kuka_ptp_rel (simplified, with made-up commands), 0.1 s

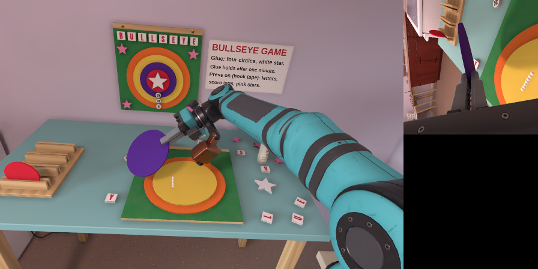R joints -29 -4 108 55 79 149, 464 432 173, -35 72 -60, 58 -33 -74, 4. Camera -145 188 600, 84 18 -52, 25 -96 8

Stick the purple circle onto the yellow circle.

PTP_REL {A1 2.48, A2 0.17, A3 0.67, A4 -0.38, A5 2.30, A6 1.58}
GRIP(0.0)
